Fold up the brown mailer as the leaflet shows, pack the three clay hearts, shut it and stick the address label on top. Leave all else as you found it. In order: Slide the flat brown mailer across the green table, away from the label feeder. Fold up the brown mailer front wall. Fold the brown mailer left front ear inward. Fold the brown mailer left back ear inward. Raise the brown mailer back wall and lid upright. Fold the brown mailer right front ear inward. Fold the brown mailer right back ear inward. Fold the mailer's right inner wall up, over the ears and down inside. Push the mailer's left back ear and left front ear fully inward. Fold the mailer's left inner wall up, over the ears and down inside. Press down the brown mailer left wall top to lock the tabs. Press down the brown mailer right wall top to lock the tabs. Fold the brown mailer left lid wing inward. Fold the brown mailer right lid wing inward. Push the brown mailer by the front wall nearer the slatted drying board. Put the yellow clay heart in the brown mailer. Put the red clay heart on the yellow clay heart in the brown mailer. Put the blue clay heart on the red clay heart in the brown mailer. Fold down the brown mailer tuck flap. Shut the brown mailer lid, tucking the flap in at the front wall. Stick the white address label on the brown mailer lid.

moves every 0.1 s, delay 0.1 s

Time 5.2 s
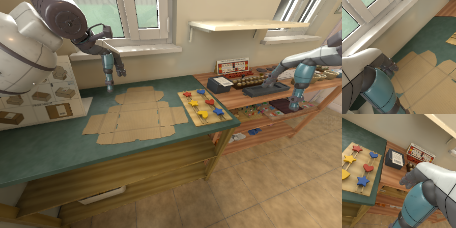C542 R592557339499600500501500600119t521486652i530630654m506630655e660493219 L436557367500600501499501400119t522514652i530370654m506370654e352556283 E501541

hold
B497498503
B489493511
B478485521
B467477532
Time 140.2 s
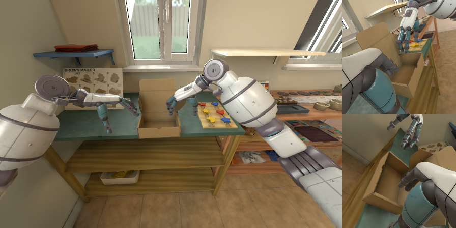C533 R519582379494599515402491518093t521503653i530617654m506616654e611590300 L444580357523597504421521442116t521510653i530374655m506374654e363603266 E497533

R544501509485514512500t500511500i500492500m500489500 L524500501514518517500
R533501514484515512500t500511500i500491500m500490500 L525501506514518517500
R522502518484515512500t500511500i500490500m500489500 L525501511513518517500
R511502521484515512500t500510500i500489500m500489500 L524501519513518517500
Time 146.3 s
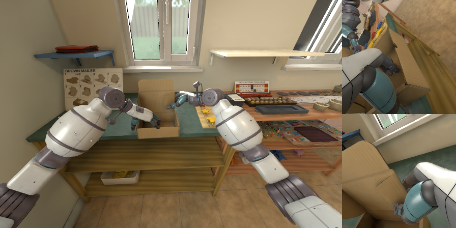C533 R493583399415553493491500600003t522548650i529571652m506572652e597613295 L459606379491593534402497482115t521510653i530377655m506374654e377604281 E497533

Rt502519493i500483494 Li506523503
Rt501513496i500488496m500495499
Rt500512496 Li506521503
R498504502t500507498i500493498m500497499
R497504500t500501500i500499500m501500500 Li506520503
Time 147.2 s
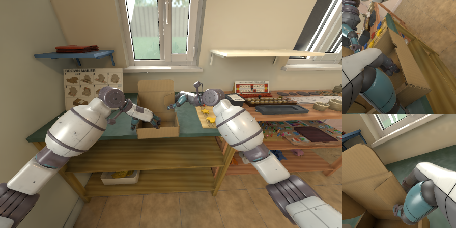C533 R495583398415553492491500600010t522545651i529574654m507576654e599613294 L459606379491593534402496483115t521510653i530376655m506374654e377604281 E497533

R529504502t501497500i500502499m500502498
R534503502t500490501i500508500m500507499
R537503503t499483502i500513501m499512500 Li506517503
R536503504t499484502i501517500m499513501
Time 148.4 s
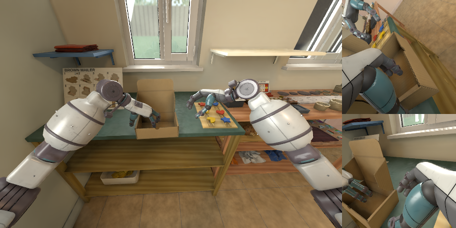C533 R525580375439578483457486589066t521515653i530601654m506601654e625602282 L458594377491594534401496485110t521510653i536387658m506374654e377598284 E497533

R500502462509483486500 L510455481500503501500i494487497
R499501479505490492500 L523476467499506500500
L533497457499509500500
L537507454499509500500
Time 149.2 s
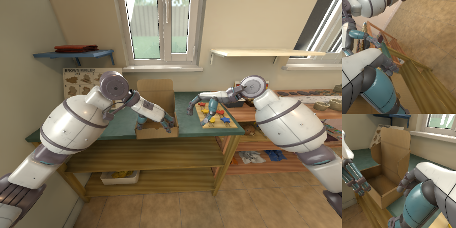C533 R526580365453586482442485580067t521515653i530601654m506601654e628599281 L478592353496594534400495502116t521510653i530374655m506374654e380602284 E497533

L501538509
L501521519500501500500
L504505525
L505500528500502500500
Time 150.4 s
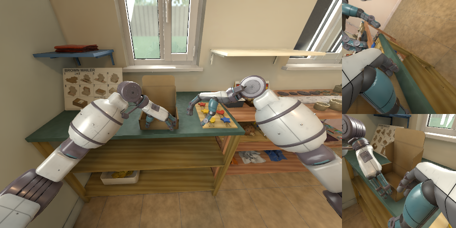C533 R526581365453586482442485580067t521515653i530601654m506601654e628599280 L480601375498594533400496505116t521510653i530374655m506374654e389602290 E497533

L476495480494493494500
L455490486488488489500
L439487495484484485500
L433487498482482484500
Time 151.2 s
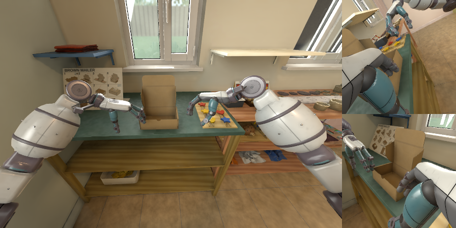C533 R526581365453586482442485580067t521515653i530601654m506601654e628599280 L437592366529596499412526460116t521510653i530374655m506374654e366604268 E497533

L433488497482482484500
L434488497482482485500
L446491497485485488500
L471496498492492493500
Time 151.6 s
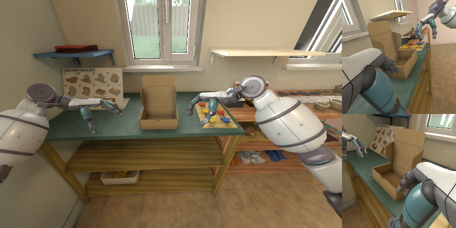C533 R526581365453586482442485580067t521515653i530601654m506601654e629599280 L412586364551585487432531433116t521510653i530374655m506374654e358603258 E497533

hold
L502500501
hold
hold
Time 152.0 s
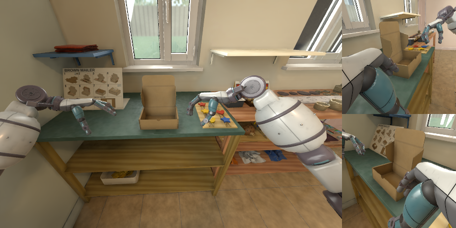C533 R526581365453586482442485580067t521515653i530601654m506601654e628599280 L410586364553584487434531431116t521510653i530374655m506374654e357603257 E497533

hold
R500499499
R500498498
R500497497
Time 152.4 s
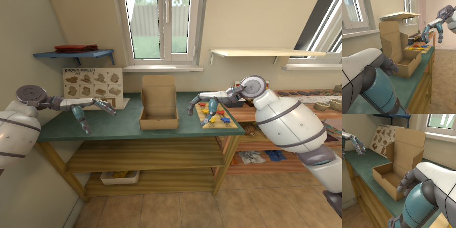C533 R526580365453586482442485580067t521515653i530601654m506601654e628599280 L410586364553584487434531431116t521510653i530374655m506374654e357603257 E497533

hold
hold
hold
B502499500
B510493500
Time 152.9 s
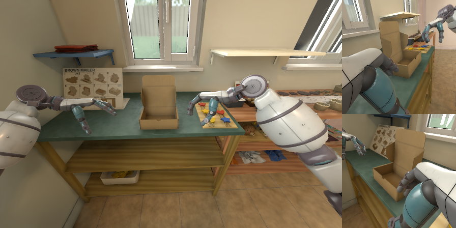C533 R526580364453586482442485580067t521515653i530601654m506601654e629599280 L410586364553584487434531431116t521510653i530374655m506374654e357603257 E497533

B524485499
B536477498
B542473498
R501503503 B540475499
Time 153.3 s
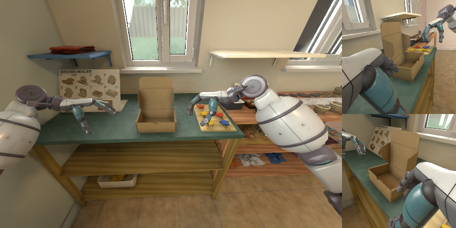C533 R526580364453586482442485580067t521515653i530601654m506601654e629599280 L410586364553584487434531431116t521510653i530374655m506374654e357603257 E497533

B530481499
B515491500
hold
hold
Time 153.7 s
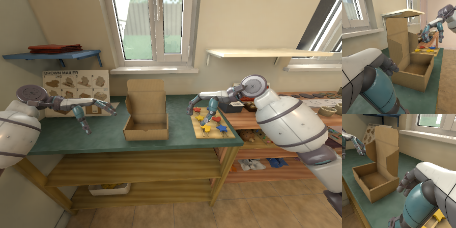C533 R526580364453586482442485580067t521515653i530601654m506602654e628599279 L410586364553584486434530431116t521510653i530374655m506374654e357602256 E497533

hold
hold
hold
hold
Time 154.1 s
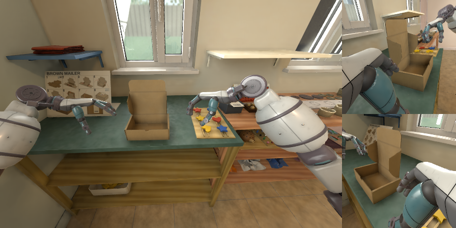C533 R526580364453586482442485580067t521515653i530601654m506601654e629599280 L410586364553584487434531431116t521510653i530374655m506374654e357603257 E497533

hold
hold
hold
R508503506505492494500
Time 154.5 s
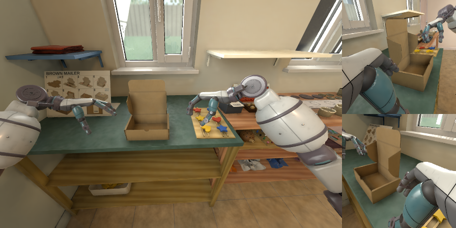C533 R526580364453586482442485580067t521515653i530601654m506602654e629599280 L410586364553584487434531431116t521510653i530374655m506374654e357603257 E497533

R517505512510485488500
R521505515512482486500
R520506514512481485500
R520506513512481485500
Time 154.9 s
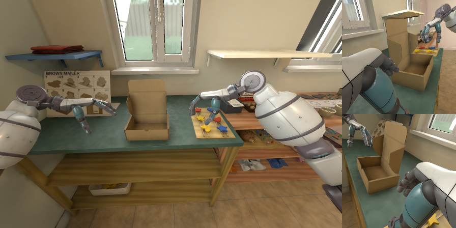C533 R533582369470595487425485565067t521515653i530601654m506602654e628593285 L410586364553584487434531431116t521510653i530374655m506374654e357603257 E497533

R521507513512482485500
R522511513512482486500
R521517511511483487500
R518527506507488490500
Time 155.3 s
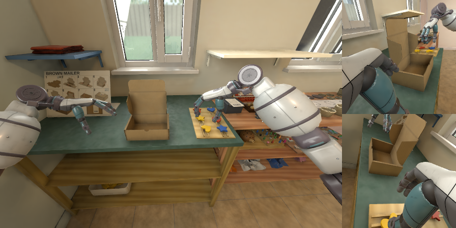C533 R544588376494600501407494538067t521515653i530601654m506602654e628589288 L410586364553584487434531431116t521510653i530374655m506374654e357603257 E497533

R513533501504494495500
R507524500
hold
R500499500
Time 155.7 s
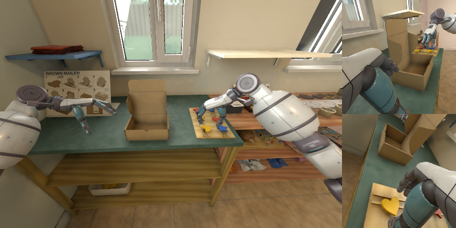C533 R548597376498600504405497532067t521515653i530601654m506602654e629591285 L410586364553584487434531431116t521510653i530374655m506374654e357603257 E497533

hold
R499501500
R495504500
R490507501
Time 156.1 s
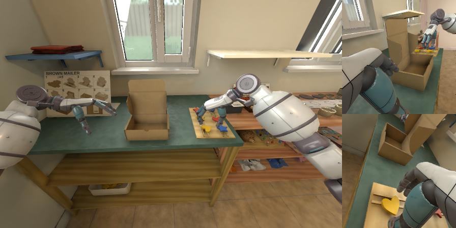C533 R547597376498600504405497533067t521515653i530601654m506602654e629592285 L410586364553584487434531431116t521510653i530374655m506374654e357603257 E497533

R489510501
R491511501
R495512500
R498512499
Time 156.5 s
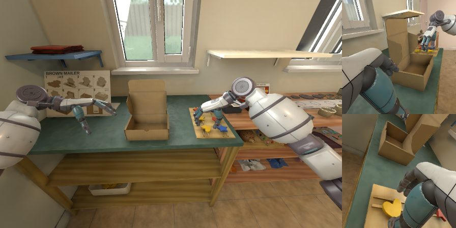C533 R543602377498600504405497533067t521515653i530601654m506602654e627594286 L410586364553584487434531431116t521510653i530374655m506374654e357603257 E497533

R500512499
R501511500
R500507501
R500504500
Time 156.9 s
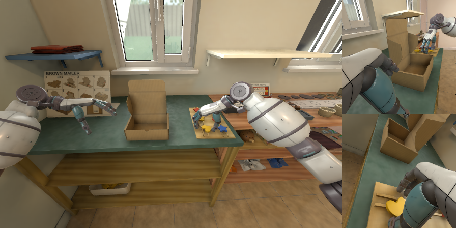C533 R543605377499600504406497533066t521515653i530601654m506602654e627595285 L410586364553584487434531431116t521510653i530374655m506374654e357603257 E497533

R500504500500500500500
hold
hold
R499501501t500500501
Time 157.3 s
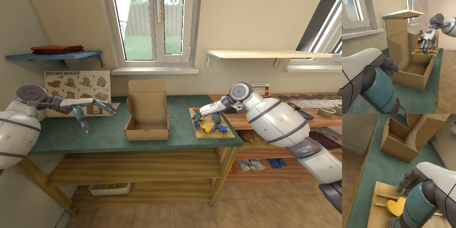C533 R543605377500600504406498533067t521515653i530601654m506602654e627595285 L410586364553584487434531431116t521510653i530374655m506374654e357603257 E497533

R497498501
R494498501t501500501
R493499500
R492499500
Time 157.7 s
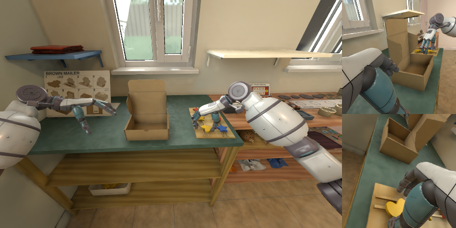C533 R541605377499600504406498533067t522514654i530601654m506602654e626595286 L410586364553584487434531431116t521510653i530374655m506374654e357603257 E497533

R493499500t500500499
R500500500
R507500500
hold
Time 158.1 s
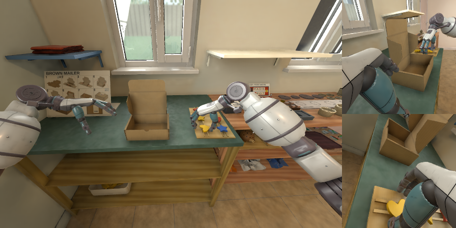C533 R541605377499600504406497533067t522514653i530601654m506602654e626596286 L410586364553584487434531431116t521510653i530374655m506374654e357603257 E497533

R503500500
hold
R500500500
Rt500502500i500498500m500499500
R499500501500501500500t500505500i500495500m500496500
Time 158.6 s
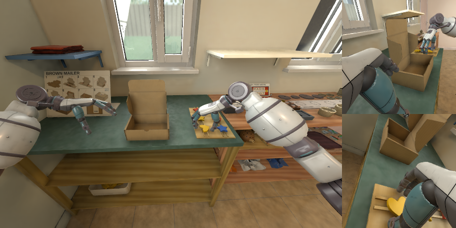C533 R542605377499600504406497533067t522514653i530601654m506601654e626595285 L410586364553584487434531431116t521510653i530374655m506374654e357603257 E497533

R498500502
R497500503500502500500t500501500i500500501m500501500
R497500503500502500500t500507500i500496500m500499500
R497500503500502500500t499500500i500499500
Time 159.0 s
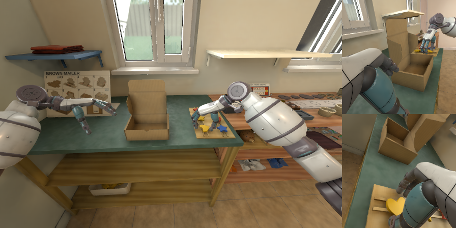C533 R541605377499600504406497535060t522518653i530598655m506599654e625596286 L410586364553584487434531431116t521510653i530374655m506374654e357603257 E497533

R497500503t500503500i500498500m500499500
R498500502500501500500t500499500i500501500m500498500
Rt500499500
hold
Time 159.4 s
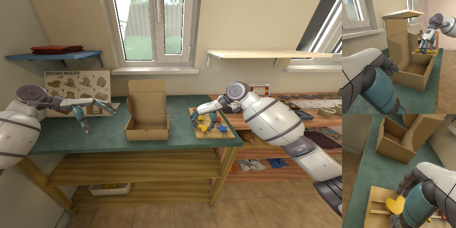C533 R540605378499600504407497536056t522521653i530596654m506597654e625596287 L410586364553584487434531431116t521510653i530374655m506374654e357603257 E497533

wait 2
R502500499t500501500i500499500m500499500
R503500499t500505500i500495500m500496500
R503500499t500508500i500492500m500492500
Rt500511500i500490500m500490500
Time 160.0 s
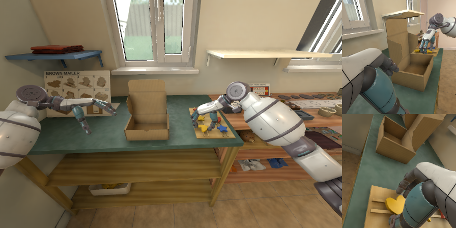C533 R541605378499600504407497536051t521522653i530593654m506594654e625596286 L410586364553584487434531431116t521510653i530374655m506374654e357603257 E497533

Rt500501500i500499500m500501500
Rt500505499i500498499m500501500
Rt501511498i500495499m500499499
Rt501512498i500492499
